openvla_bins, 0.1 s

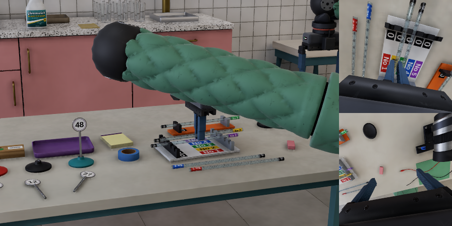R 451 -119 1691, 0 96 28, 97 -6 22, 110. L 87 63 1627, 0 96 28, -37 -26 89, 8. Camera 574, 0 -96 -28

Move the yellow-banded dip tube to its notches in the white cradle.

128 128 128 128 128 128 255 128 128 128 128 128 128 0
